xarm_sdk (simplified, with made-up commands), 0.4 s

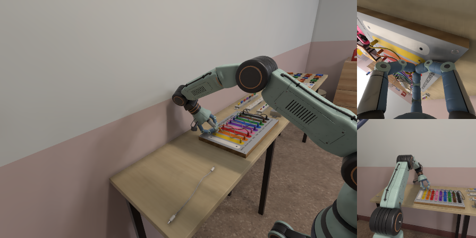R 503 -91 40, -43 -43 -80, 87 -43 -24, 4, tips 0 -11 133, 6 3 131, -10 6 133. Base. Camera 53 584 495, 66 -62 -42, -72 -69 -9
arm.set_servo_cartesian([503.5, -91.2, 39.6, -163.2, 33.7, 73.4])
arm.set_gripper_position(22)
arm.move_thumb(0.0, -11.1, 133.0)
arm.move_index(6.5, 2.8, 130.5)
arm.move_middle(-9.8, 5.8, 133.2)
base.move(0.0, 0.0, 0.0)

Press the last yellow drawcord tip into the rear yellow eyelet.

arm.set_servo_cartesian([501.4, -90.5, 42.0, -161.9, 32.3, 74.1])
arm.set_gripper_position(0)
arm.move_thumb(0.0, -2.1, 125.9)
arm.move_index(5.3, 2.8, 131.4)
arm.move_middle(-0.7, -1.9, 124.2)
base.move(-0.1, 0.1, 0.0)
